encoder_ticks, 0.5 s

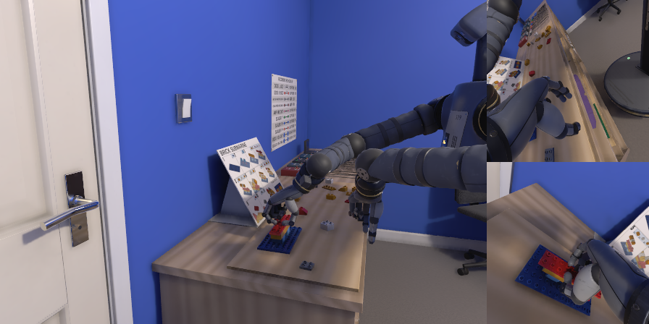R joints 68 -1 -85 71 30 -82 84, 598 92 57, 2 1 -100, 99 -15 2, 5, tips 17 33 104, 18 62 105, 6 44 75, -10 40 66, -21 39 59. L joints 66 73 -82 125 104 -56 -52, 356 201 100, 0 0 -100, 5 100 0, 51, tips 15 -14 124, 23 -80 126, 6 -80 126, -10 -40 66, -22 -40 59. Torso joints 668. Base. Camera 496 1068 440, 21 -96 -18, -98 -21 -1
2823,2031,1080,2852,2388,1119,3004,5,17,33,104,18,62,105,6,44,75,-10,40,66,-21,39,59,2798,2879,1116,3466,3235,1415,1458,51,15,-14,124,23,-80,126,6,-80,126,-10,-40,66,-22,-40,59,668,0,0,2048

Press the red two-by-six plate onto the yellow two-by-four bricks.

2826,2031,1085,2856,2398,1106,2994,6,18,32,107,17,62,111,6,44,74,-10,41,65,-21,39,60,2800,2878,1118,3464,3237,1412,1459,51,15,-14,124,23,-79,126,6,-80,126,-11,-40,66,-21,-39,59,667,0,0,2048
